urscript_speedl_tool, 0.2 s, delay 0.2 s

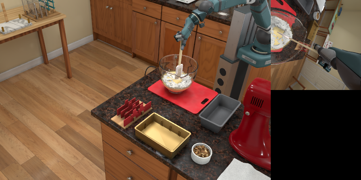R 200 666 1346, -80 55 25, -14 23 -96, 0, tips 66 95 79, 23 46 58, 5 45 53. Base. Camera 1915, 1 60 80, 100 -1 0

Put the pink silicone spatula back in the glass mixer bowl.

speedl(in_tool([0.051, -0.033, -0.029, 0.00, 0.09, 0.01]), a=5)
rq_move(255)
set_thumb([0.000, 0.000, 0.000])
set_index([0.000, 0.000, 0.000])
set_middle([0.000, 0.000, 0.000])
set_base([0.000, 0.000, 0.00])
